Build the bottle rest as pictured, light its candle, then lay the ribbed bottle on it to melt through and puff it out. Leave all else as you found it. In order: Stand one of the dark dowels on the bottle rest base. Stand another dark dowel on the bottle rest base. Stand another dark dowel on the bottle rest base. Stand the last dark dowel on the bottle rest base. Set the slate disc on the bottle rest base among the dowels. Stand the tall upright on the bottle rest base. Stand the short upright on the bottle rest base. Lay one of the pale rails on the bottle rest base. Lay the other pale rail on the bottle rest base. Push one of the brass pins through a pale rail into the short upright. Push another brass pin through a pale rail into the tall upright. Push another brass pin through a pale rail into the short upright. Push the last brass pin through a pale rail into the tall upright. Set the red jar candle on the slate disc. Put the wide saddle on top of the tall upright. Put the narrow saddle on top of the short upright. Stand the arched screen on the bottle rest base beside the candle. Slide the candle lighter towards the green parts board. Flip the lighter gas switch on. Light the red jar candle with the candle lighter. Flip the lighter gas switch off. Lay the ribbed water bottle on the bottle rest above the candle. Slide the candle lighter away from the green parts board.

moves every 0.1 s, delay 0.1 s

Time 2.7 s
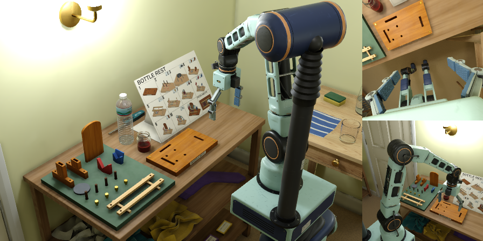C532 R543735638500600501570500572138e569621567

hold
B501502501
B505507503
B510513505
B515520507
B519525509
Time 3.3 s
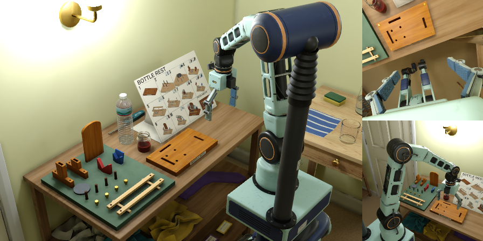C532 R535735636499600501569500573138e562621565

B521529511
B523532512
B524534513
B525534513
B524532512
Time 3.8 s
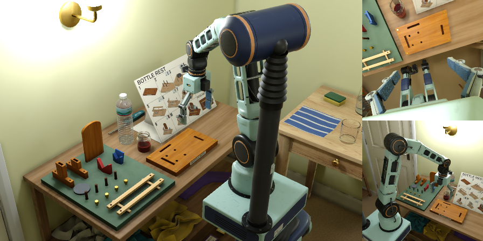C532 R509735630500600501565500576138e540621560

B522530511
B519527510
B516521508
B512515506
B507509504
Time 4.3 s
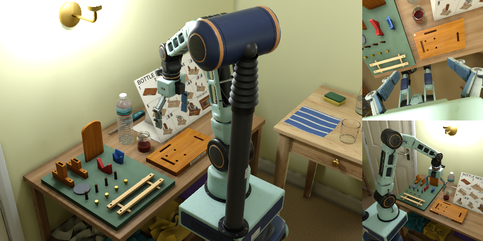C532 R489735624500600501562500578138e522621556

hold
hold
hold
hold
hold
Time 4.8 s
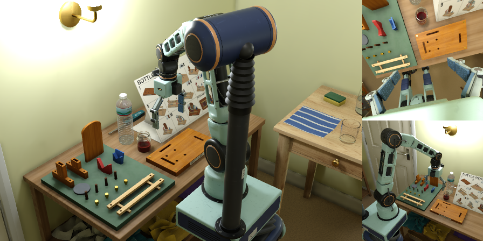C532 R488735624500600501562500578138e521621556

R500501500
R500507500e500507500
R500515500e500515500
R500521500e500520500
R500524500e499521501
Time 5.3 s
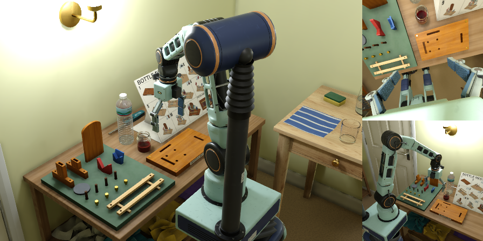C532 R488742624500600500562500578138e521626556

R500523500e499521501
R500518500e501520499
R500509500e502514498
Re501505498
R500500500
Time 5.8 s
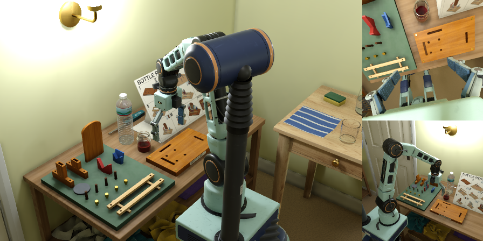C532 R488749624500600501562500578138e521634556

hold
hold
R500499500
R499493500
R495487498500500500460
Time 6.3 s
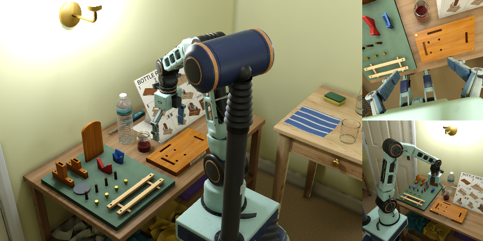C532 R488748624500600500562500578138e522634555

R484486494500500500460
R472488491500500500460
R461494487500500500460
R456499484500500500460
R452500483500500500460
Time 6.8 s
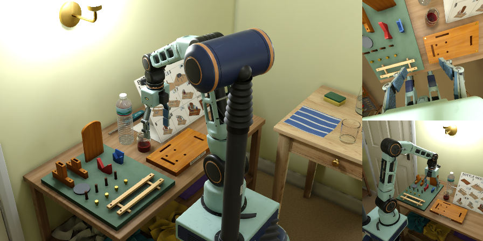C532 R471743618500600501562500578085e518634554

R451501484500500500460
R451504483499500500460
R453508483499500500472
R457517485
R462527487
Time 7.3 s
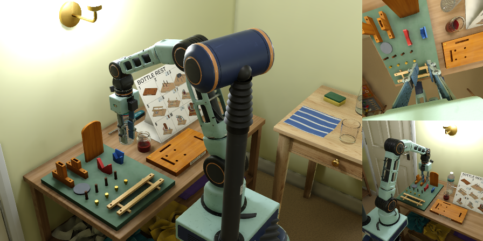C532 R445747609501600500562500578028e505639558

R471537490
R480543493
R489542496
R496537498
R500526500
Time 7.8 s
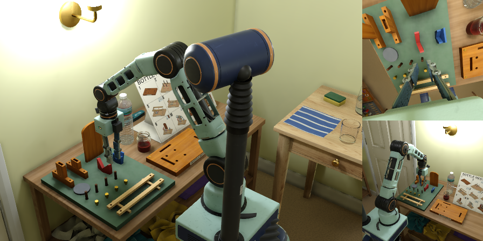C532 R435769605501600499562500578028e493647565

R500515500
R500507500
hold
hold
hold
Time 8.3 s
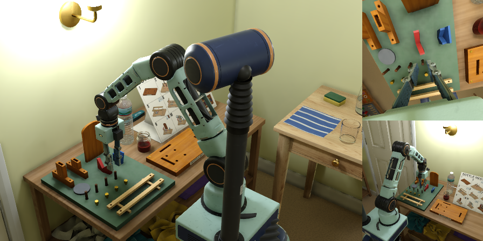C532 R435773605500600500562500578028e491648566

hold
R500505500
R500511500
R500518500
R500521499501500501500
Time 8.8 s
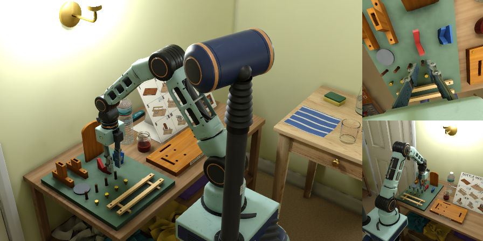C532 R435777605500600500562500578028e490650567

R500517499
R500510500
R500505500
hold
hold
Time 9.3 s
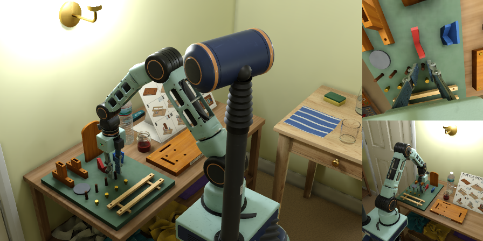C532 R435783605499600500562500578028e488652568

R500500500500500500472
hold
hold
hold
hold
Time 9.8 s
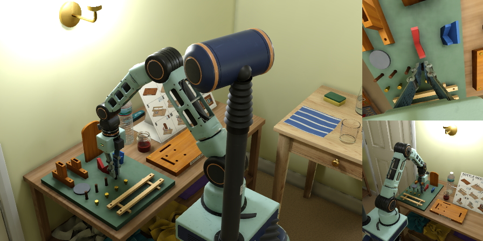C532 R435783605499600500562500578009e488652568

hold
R500498500
R500492500
R501485501
R505477504
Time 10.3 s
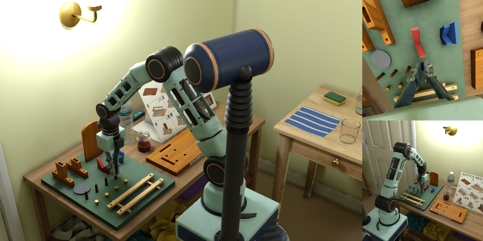C532 R435779605499600500562500578009e489651567

R510472509
R520479517
R530490525
R536498530
R538499532
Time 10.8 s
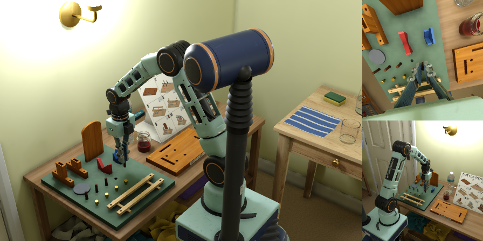C532 R448771616499600500562500578009e499646569

R538500532500500499500
R538500531
R538501532
R538500533
R538500532
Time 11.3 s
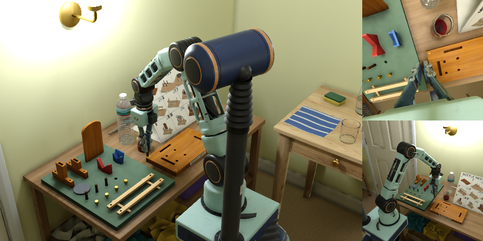C532 R469771634500600500562500578009e507646576

R538500532
R538500531
R536501530
R529505525
R522509520
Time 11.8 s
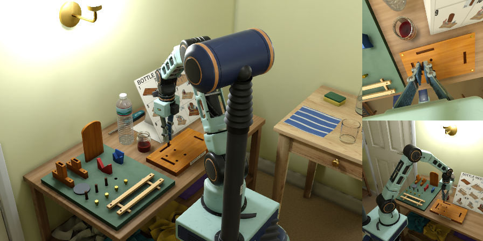C532 R489771650500600500562500578009e514649584

R513511511
R505510504500500500500
R501507500
hold
hold
